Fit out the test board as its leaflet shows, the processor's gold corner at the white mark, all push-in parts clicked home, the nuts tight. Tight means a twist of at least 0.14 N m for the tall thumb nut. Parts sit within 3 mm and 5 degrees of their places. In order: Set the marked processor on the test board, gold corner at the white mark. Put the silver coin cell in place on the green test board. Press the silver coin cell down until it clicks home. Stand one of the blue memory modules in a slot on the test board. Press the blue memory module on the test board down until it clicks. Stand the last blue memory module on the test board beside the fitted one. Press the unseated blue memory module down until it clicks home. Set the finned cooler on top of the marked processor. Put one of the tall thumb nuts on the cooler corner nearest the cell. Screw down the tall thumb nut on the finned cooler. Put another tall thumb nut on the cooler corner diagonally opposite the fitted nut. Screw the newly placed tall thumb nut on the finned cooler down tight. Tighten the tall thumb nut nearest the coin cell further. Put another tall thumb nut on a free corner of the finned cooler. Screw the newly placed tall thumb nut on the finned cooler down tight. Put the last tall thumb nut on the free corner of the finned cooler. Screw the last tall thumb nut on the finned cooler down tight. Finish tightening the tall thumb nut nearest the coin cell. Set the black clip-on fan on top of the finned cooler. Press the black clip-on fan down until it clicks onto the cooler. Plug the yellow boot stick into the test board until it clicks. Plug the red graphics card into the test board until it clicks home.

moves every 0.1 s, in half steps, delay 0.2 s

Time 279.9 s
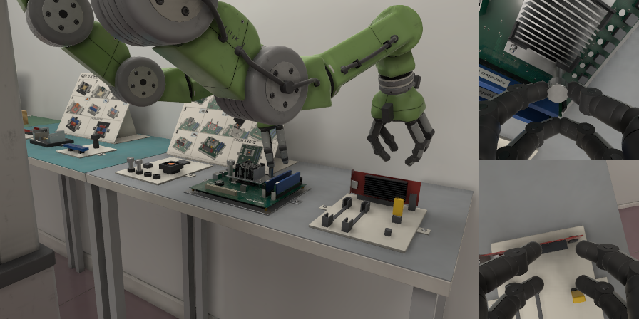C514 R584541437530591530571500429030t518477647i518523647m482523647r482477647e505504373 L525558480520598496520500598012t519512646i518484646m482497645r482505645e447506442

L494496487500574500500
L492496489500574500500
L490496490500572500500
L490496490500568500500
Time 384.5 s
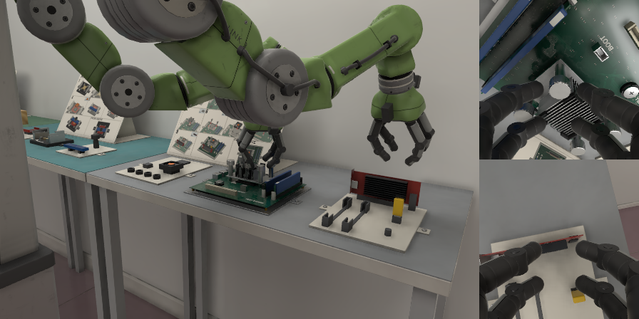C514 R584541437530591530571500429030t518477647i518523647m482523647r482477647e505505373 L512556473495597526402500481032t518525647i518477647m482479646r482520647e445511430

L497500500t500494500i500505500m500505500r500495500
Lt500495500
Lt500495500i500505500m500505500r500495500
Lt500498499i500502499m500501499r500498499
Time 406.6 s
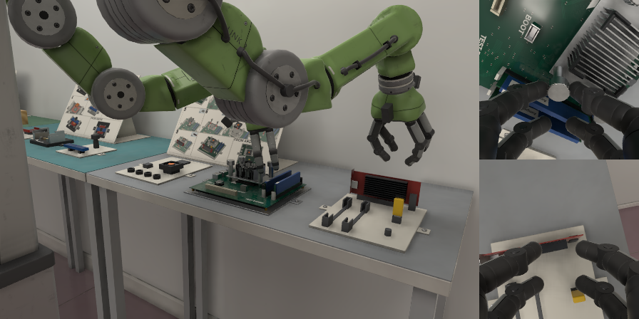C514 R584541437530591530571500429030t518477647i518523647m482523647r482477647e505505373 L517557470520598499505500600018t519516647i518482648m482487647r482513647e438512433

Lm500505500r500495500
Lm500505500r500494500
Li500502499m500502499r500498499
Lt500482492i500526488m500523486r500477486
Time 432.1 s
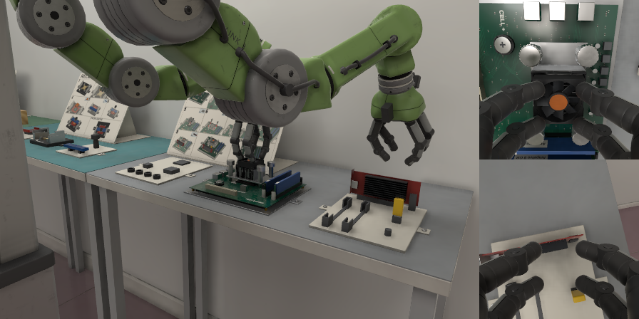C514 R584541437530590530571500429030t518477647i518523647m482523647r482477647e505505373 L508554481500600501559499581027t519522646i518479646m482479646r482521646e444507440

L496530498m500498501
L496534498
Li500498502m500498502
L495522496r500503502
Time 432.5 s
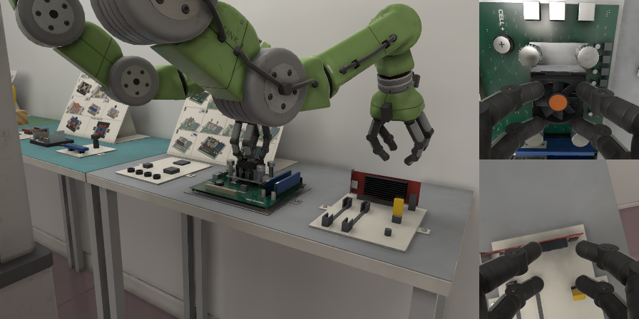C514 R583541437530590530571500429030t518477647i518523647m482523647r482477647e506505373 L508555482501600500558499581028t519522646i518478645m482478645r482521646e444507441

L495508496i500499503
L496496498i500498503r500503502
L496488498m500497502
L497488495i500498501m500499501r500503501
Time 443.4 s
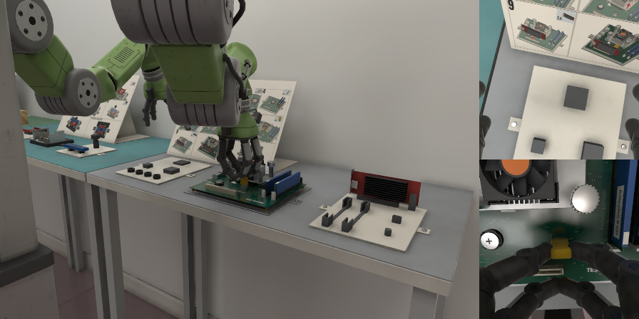C514 R500561460505600504582498442010t518489644i518515646m482504644r482496644e488508381 L446541533518590539591500458126t519574646i518426646m482426646r482574646e413513440

Rt500499500i500500501m500500501r500500501
Rt500499500i500501500m500501500r500499500
Rt500499499i500501499m500501499r500499499
Rt500499499i500501499m500501499r500499499
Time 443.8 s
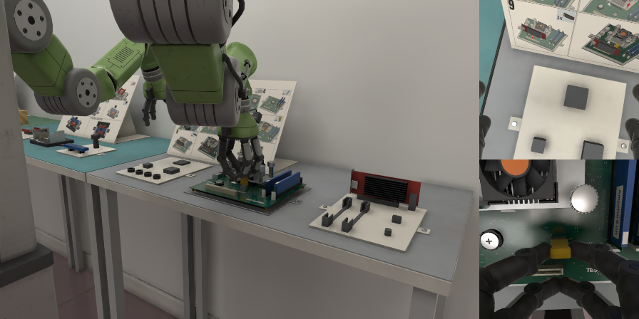C514 R500561460505600504582498442014t518486645i518516647m482506646r482494646e488507381 L446541533518590539591500458126t519574646i518426646m482426646r482574646e413512440

Rt500495500i500505500m500506500r500494500
Rt500488501i500510500m500515501r500485501
Rt500490502i500508500m500515501r500485501
Rt500495501i500503500
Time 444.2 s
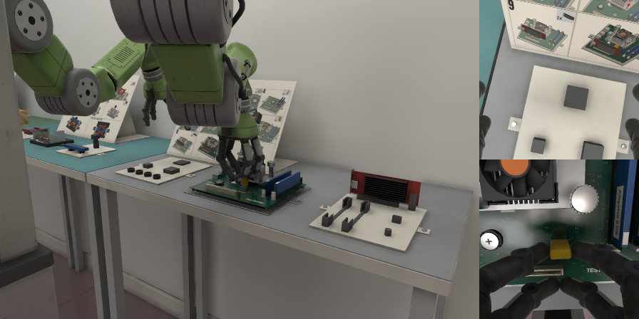C514 R500561460505600504582498442021t518483645i518520646m482510645r482490645e488508381 L446541533518590539591500458126t519574646i518426646m482426646r482574646e413512440

R499498498t500500501
R499490498
R500480497i500499500m500501500r500499500
R500474497
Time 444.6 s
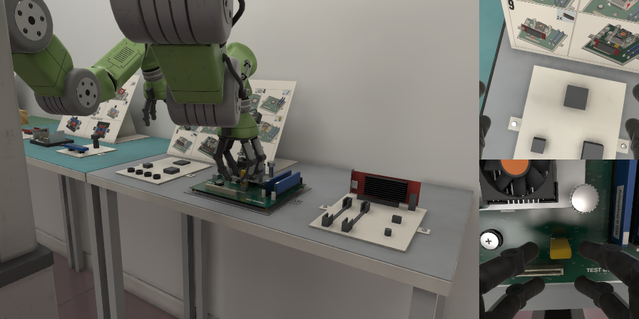C514 R500561460505600504582498442033t518475646i518525646m482523646r482477646e488507381 L446541533518590539591500458126t519574646i518426646m482426646r482574646e413512440

R500474497
R500482497
R500494497
hold
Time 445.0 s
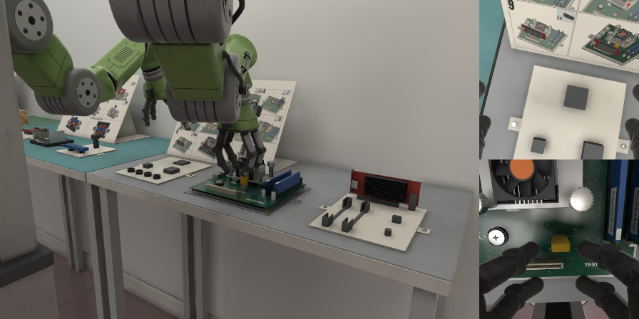C514 R500556460505600504582498442032t518476647i518524646m482523646r482477646e488506381 L446541533518590539591500458126t519574646i518426646m482426646r482574646e413512440

hold
R500480497
R508462497500504500500
R542464490503524505500
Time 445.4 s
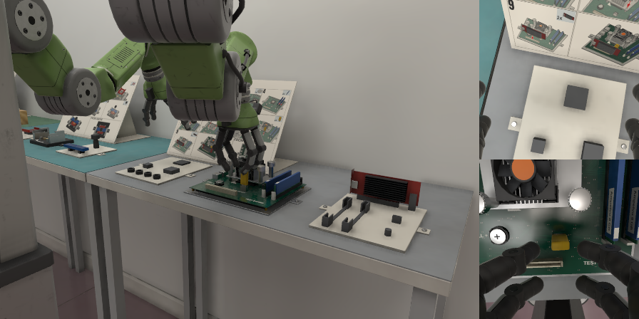C514 R500554460505600504582498442032t518476647i518524646m482523646r482477646e488505382 L446541533518590539591500458126t519574646i518426646m482426646r482574646e413512440

R582478484504546509500
R611488480505562514500
R625494480503568515500
R630498479503570515500
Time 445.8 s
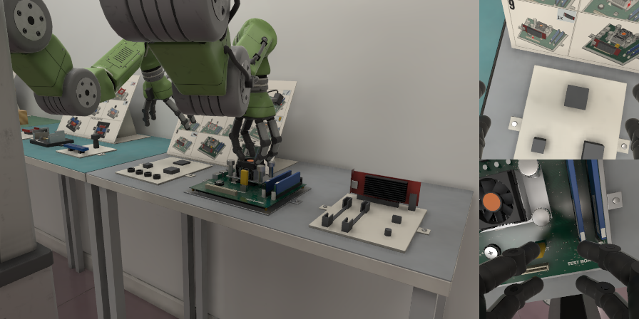C514 R515549458500600506561505421032t518476647i518524646m482523646r482477646e492504382 L446541533518590539591500458126t519574646i518426646m482426646r482574646e412512440

R627498479502572516500
R626500477500572517500
R627498479499570516500
R627498479497570517500
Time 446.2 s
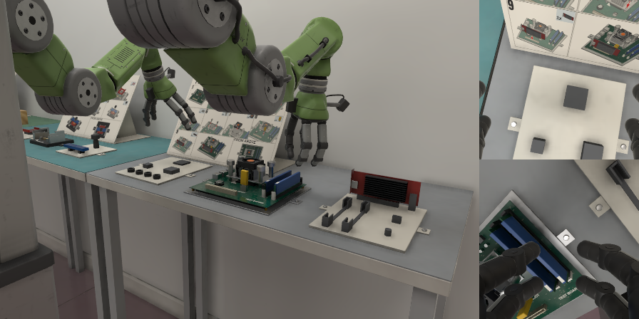C514 R543549454491599509511510401032t518476647i518524646m482523646r482477646e505503386 L446541533518590539591500458126t519574646i518426646m482426646r482574646e413512440

R627498479496570518500
R618500480494568516500
R603504483493560515500
R570516487497540510500
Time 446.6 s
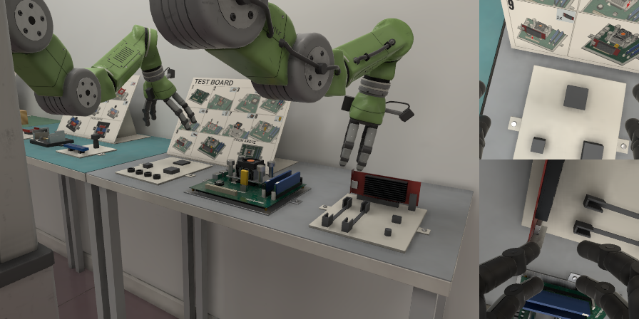C514 R570549449483598513459505409032t518476647i518524646m482523646r482477646e523497391 L446541533518590539591500458126t519574646i518426646m482426646r482574646e412513440

R536522492500518503500
R511516495500506500500
R500504500
hold
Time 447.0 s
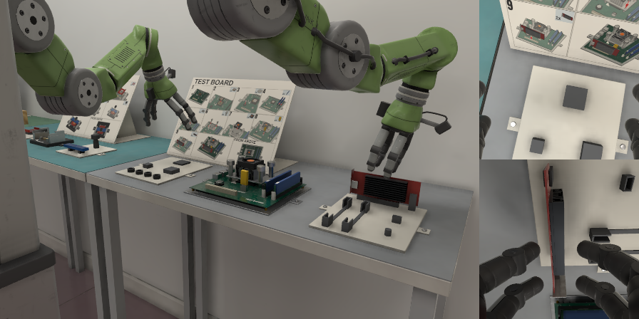C514 R580553448480597514442500418032t518476647i518524646m482523646r482477646e531494392 L446541533518590539591500458126t519574646i518426646m482426646r482574646e412513440

hold
hold
hold
R499512498499498498500
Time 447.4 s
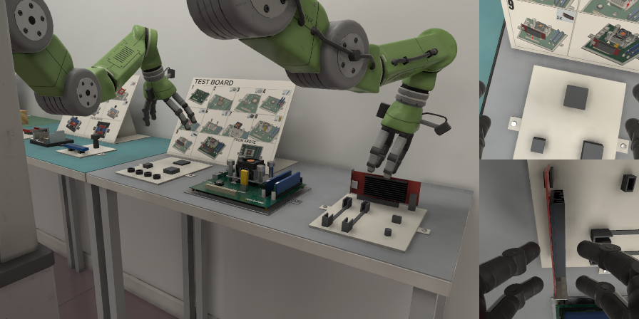C514 R580553448480597514442500418032t518476647i518524646m482523646r482477646e531495392 L446541533518590539591500458126t519574646i518426646m482426646r482574646e412513440

R499526498
R498532497
R499528498
R499516498
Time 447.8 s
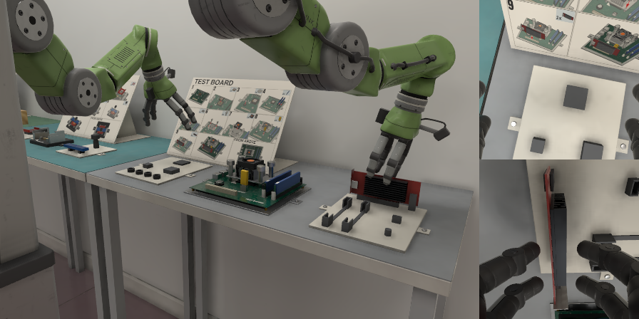C514 R580558448480597514443500418032t518476647i518524646m482523646r482477646e531496392 L446541533518590539591500458126t519574646i518426646m482426646r482574646e412513440

hold
hold
Rt500503500i500498500m500498500r500502500
Rt500505500i500495500m500496500r500504500
Rt500505500
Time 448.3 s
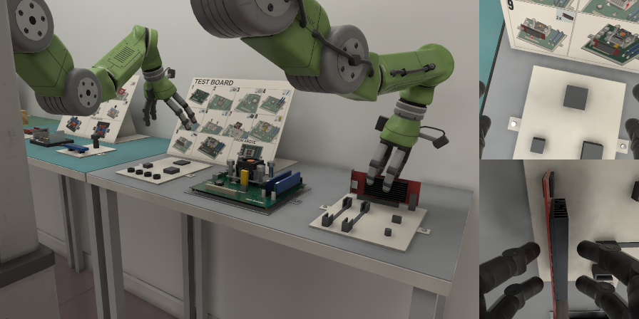C514 R580560448481597514443500418032t518476647i518524646m482523646r482477646e531496392 L446541533518590539591500458126t519574646i518426646m482426646r482574646e412513440

Rt500505500i500495500m500496500r500504500
Rt500505500i500495500m500496500r500504500
Rt500505500i500495500m500496500r500504500
Rt500505500i500495500m500496500r500504500
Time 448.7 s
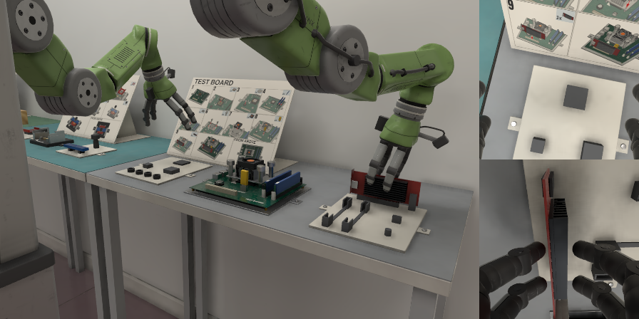C514 R580560448481597514443500418021t518482647i518519646m482519646r482481646e531496392 L446541533518590539591500458126t519574646i518426646m482426646r482574646e412513440

Rt500505500i500495500m500496500r500504500
Rt500499500i500495500m500496500r500504500
Rt500499500i500500499m500496501r500504501
Rt500502499i500498499m500499500r500501500
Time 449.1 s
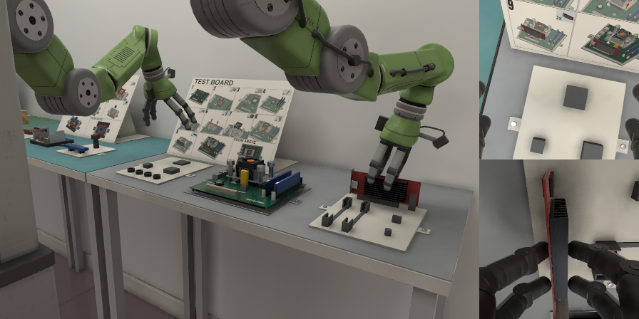C514 R580560448481597514443500418012t518486647i518514647m482515647r482485646e531496392 L446541533518590539591500458126t519574646i518426646m482426646r482574646e412513440

Rt500520491i500475487m500477488r500524488
Rt500534479i500456469m500457469r500543469
Rt500542468i500447451m500448451r500552451
Rt500541469i500448452m500449453r500551453
Rt500540470i500448453m500449454r500550455
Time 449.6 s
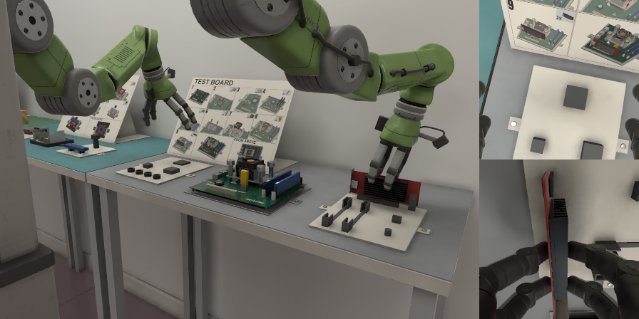C514 R580560448481597514443500418008t518488646i518512646m482512646r482488645e531496392 L446541533518590539591500458126t519574646i518426646m482426646r482574646e412513440

Rr500550456
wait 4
R496496498
hold
hold
R498478497
R496454498
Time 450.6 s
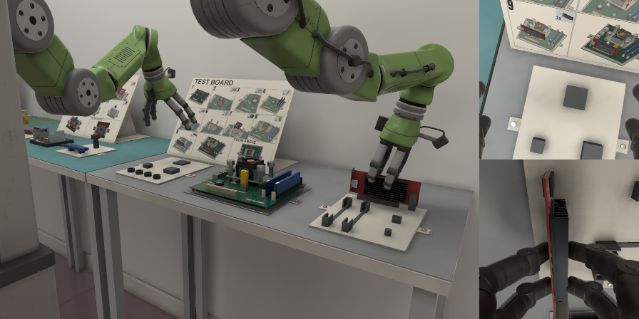C514 R580560448481597514443500418007t518489646i518512645m482512645r482489645e531496392 L446541533518590539591500458126t519574646i518426646m482426646r482574646e412513440

R492430499
R480418499
R440432506
R400458512
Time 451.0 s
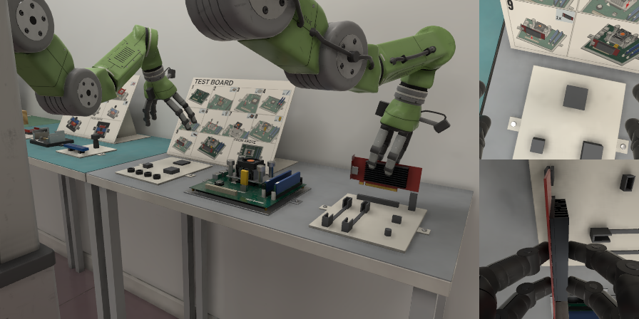C514 R578547448481597514443501418007t518489645i518512645m482512645r482488645e529494392 L446541533518590539591500458126t519574646i518426646m482426646r482574646e412513440

R376482515
R368492515
R367498513
R368500515
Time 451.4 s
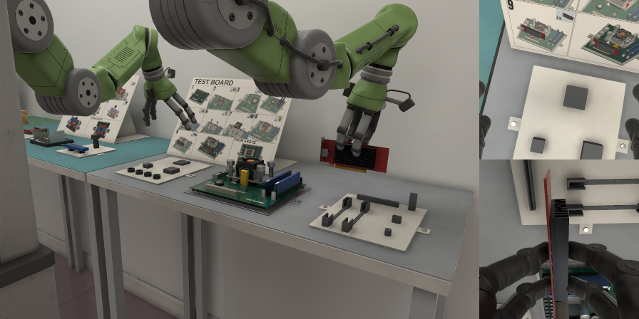C514 R555542451482597514443501418007t518489645i518512645m482512645r482488645e514500388 L446541533518590539591500458126t519574646i518426646m482426646r482574646e412513440

R370502514
R370502514i500448452m500450456r500550457
R368500515
R368500515
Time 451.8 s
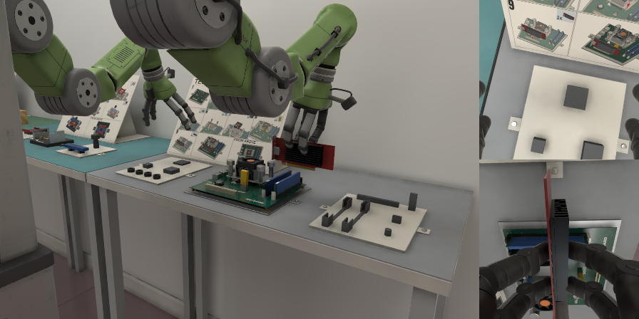C514 R527542454482597514443501418007t518489645i518512645m482512645r482488645e500505383 L446541533518590539591500458126t519574646i518426646m482426646r482574646e413512440

R370500514
R372504513
R392526510
R419550506
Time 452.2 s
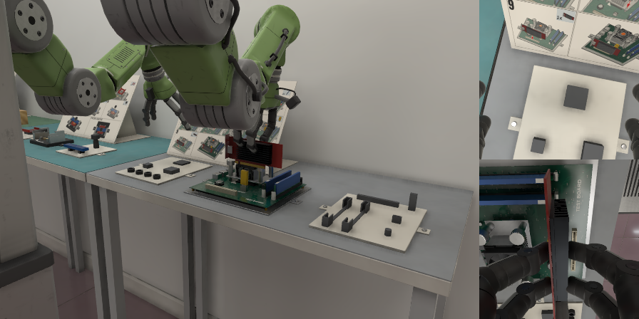C514 R500542458482597514443501418007t518489645i518512645m482512645r482488645e491509380 L446541533518590539591500458126t519574646i518426646m482426646r482574646e413512440

R456554504
R486546500
R499526498
hold
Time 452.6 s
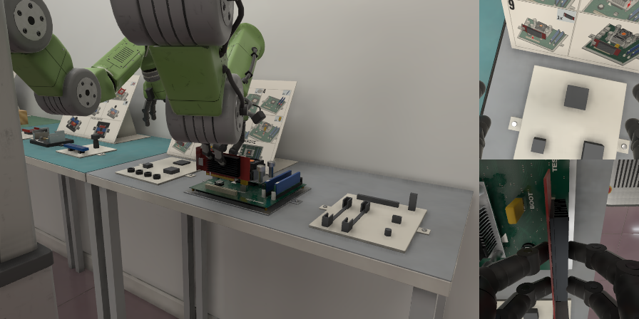C514 R488553459481597513443500418007t518489645i518512645m482512645r482488645e488514378 L446541533518590539591500458126t519574646i518426646m482426646r482574646e413512440

R500498497
hold
hold
hold
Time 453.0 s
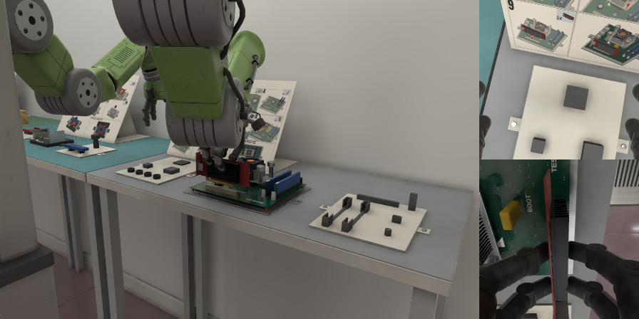C514 R488554459481597514443500418007t518489645i518512645m482512645r482488645e488514377 L446541533518590539591500458126t519574646i518426646m482426646r482574646e413512440

R502500499
R503500498
hold
hold
Rt500540470i500448451r500549458
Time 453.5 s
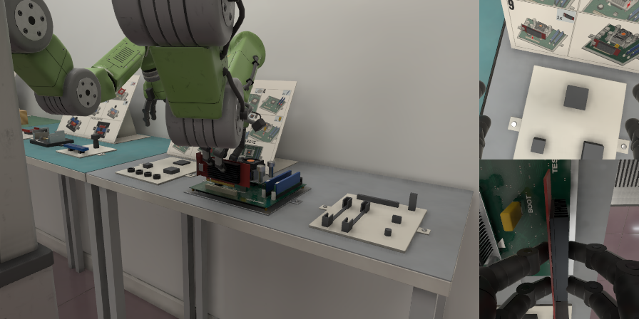C514 R489554459481597514443500418007t518489645i518512645m482512645r482488645e488514377 L446541533518590539591500458126t519574646i518426646m482426646r482574646e413512440

hold
R502504499
R503510500498500501500
R503516500497498502500
R502518499
R500514497
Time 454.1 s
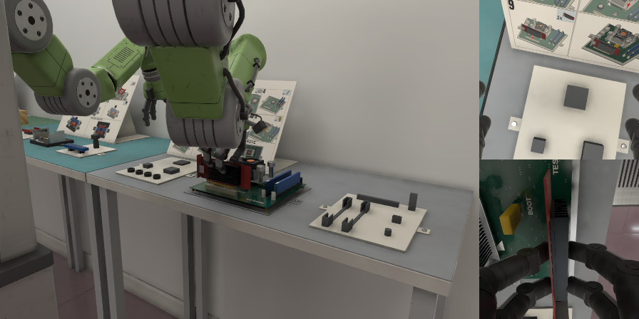C514 R489556460480597512443499418007t518489645i518512645m482512645r482488645e488514378 L446541533518590539591500458126t519574646i518426646m482426646r482574646e413512440

hold
hold
hold
hold
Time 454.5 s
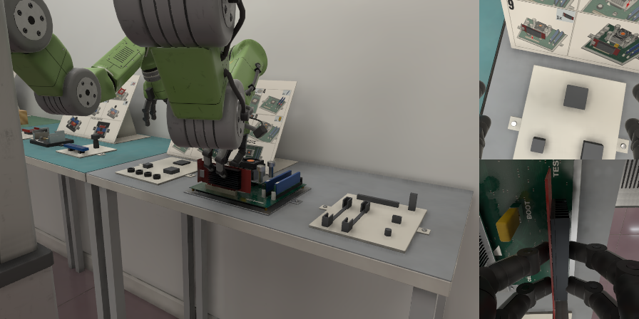C514 R489558459480597512444499417007t518489645i518512645m482512645r482488645e489515378 L446541533518590539591500458126t519574646i518426646m482426646r482574646e413512440

R500506497
R500512497
R501516494
R501522494
R501528494
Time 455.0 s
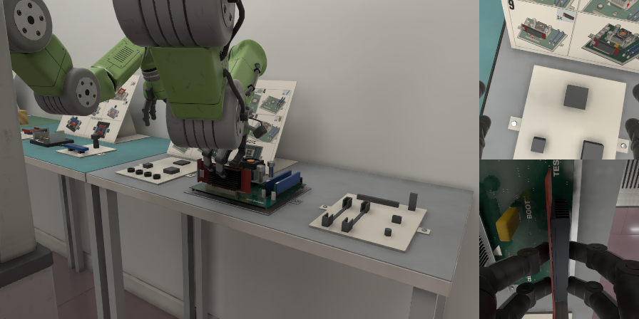C514 R489558459480597513444499417007t518489645i518512645m482512645r482488645e488515378 L446541533518590539591500458126t519574646i518426646m482426646r482574646e413512440

R500532493i500448454m500450455r500550455
R501536492
R500540493
hold
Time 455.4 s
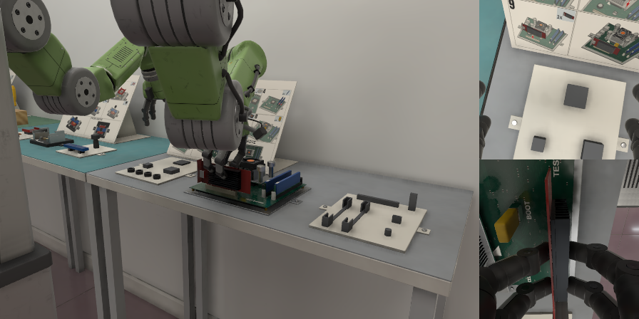C514 R489558459480597514444500417007t518489645i518512645m482512645r482489645e488515378 L446541533518590539591500458126t519574646i518426646m482426646r482574646e413512441

R501538492
R501528494
R499516496
R500504497
R500496497
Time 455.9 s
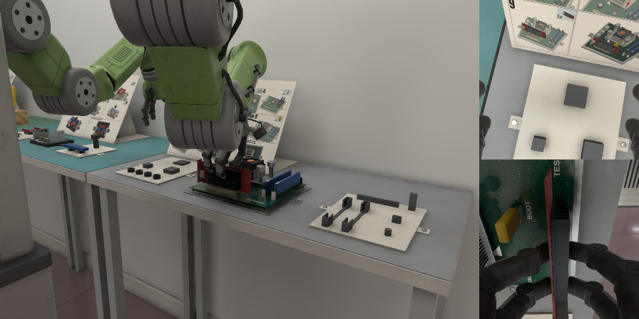C514 R489558459480597513444500417007t518489645i518512645m482512645r482489645e488515378 L446541533518590539591500458126t519574646i518426646m482426646r482574646e413513441

R500494497500500500500
hold
hold
L499498496
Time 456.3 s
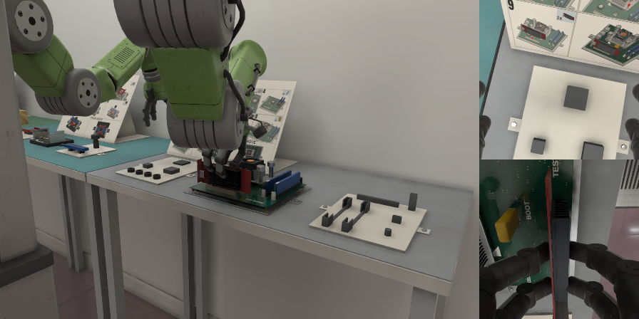C514 R489558459480597512444498417007t518489645i518512645m482512645r482489645e488515378 L446541534518590539591500458126t519574646i518426646m482426646r482574646e413513441

R502496499
R502498499
R502500499t500532480i500456469m500458470r500542470
Rt500512495i500482493m500483493r500517493
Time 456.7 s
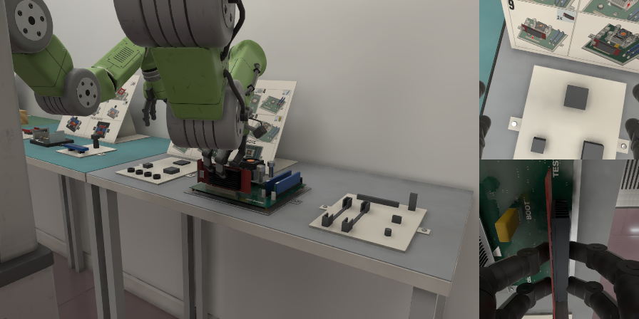C514 R489558459480597512444499417007t518489645i518512645m482512645r482489645e488515378 L446541533518590539591500458126t519574646i518426646m482426646r482574646e413513440

Rt500499500i500499500m500500501r500500501
R502502499t500499500i500501500m500501500r500499500
Rt500498499m500501499r500499499
Rt500498499i500501499m500501499r500499499
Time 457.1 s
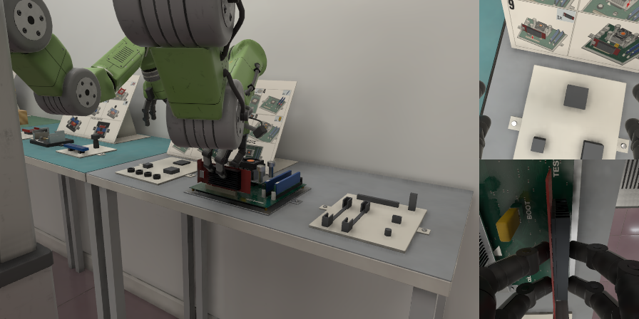C514 R489558459480597512444499417012t518487646i518515646m482515646r482487646e489515378 L446541533518590539591500458126t519574646i518426646m482426646r482574646e413512440

Rt500494500i500505500m500504500r500494500
Rt500492501i500509500m500509500r500489501
Rt500492501i500509500m500509500r500491501
Rt500495501i500505500m500506501
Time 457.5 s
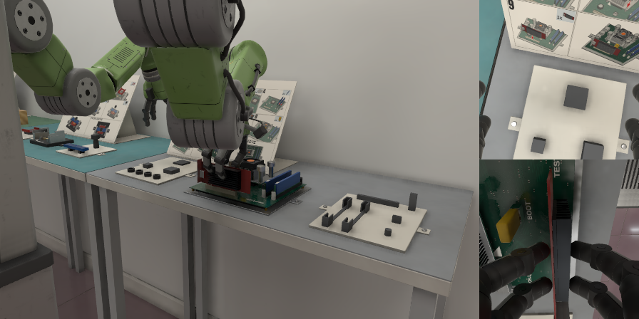C514 R490558460480597512444499417019t518483645i518518646m482517646r482484645e488515378 L446541533518590539591500458126t519574646i518426646m482426646r482574646e413512440

R498496497m500502501
R498480497
R502460496t500496500i500503500m500503500r500496500
R514440492t500490500i500509500m500509500r500490500
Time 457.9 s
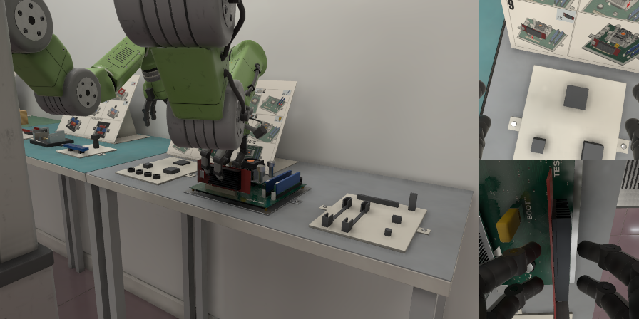C514 R489557459480597512443499418032t518477646i518524646m482524647r482477646e488515378 L446541533518590539591500458126t519574646i518426646m482426646r482574646e412513440

R532430487t500486500i500514500m500514500r500485500
R569446476t500483500i500517500m500517500r500483500
R602470464t500482500i500518500m500518500r500482500
R620482459t500482500i500519500m500519500r500481500
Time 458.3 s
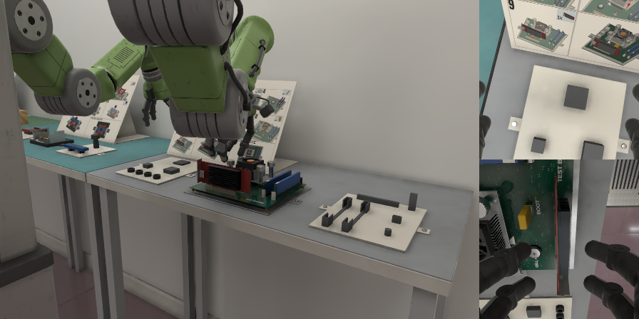C514 R497544457480597512444499417058t518463646i518536646m482536647r482463646e491510379 L446541533518590539591500458126t519574646i518426646m482426646r482574646e413512440

R625486458t500482500i500519500m500519500r500481500
R625488458t500482500i500519500m500519500r500481500e536466502 Le502500503
R622488458t500484500i500519500m500519499r500481500e540462504 Le501502502
R611490460t500488501i500515500m500515500r500485500
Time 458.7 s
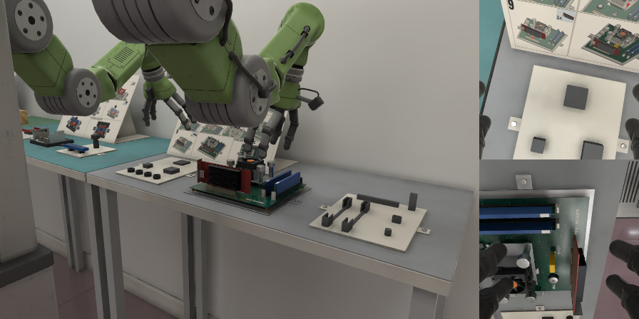C514 R523541449479597512444499417103t518440647i518559647m482559647r482441647e498505378 L446541533518590539591500458126t519574646i518426646m482426646r482574646e413513440

R602492464t500492500
R579492473m500503500
R552494480
R525498490
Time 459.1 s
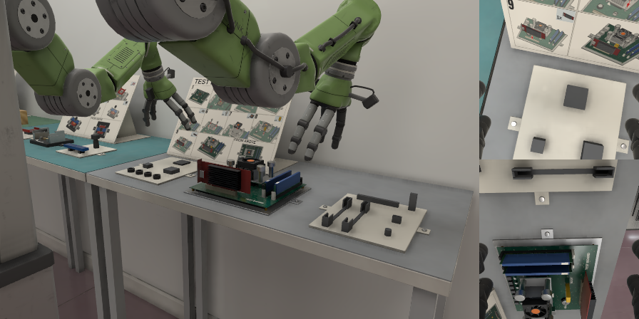C514 R544539442479597512444498417126t519427647i518574647m482575647r482425647e506499380 L446541533518590539591500458126t519574646i518426646m482426646r482574646e412513440

R507498495
hold
hold
hold
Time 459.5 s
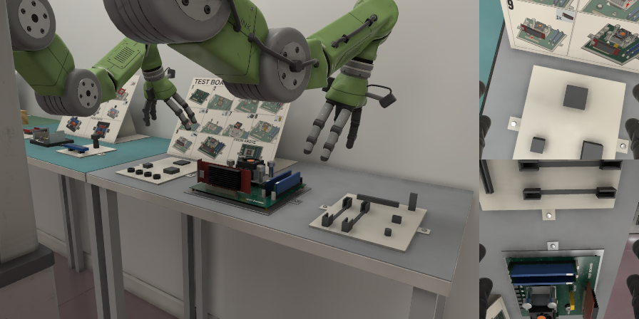C514 R548539440480597512444499417126t519426647i518574647m482574647r482426647e508498380 L446541533518590539591500458126t519574646i518426646m482426646r482574646e413513440

hold
R493500500t500506500i500494500m500494500r500506500
R487500502t500511500i500488500m500489500r500512500
R481500504t500512500i500489500m500489500
R476500505t500509499i500490499m500490499r500510499
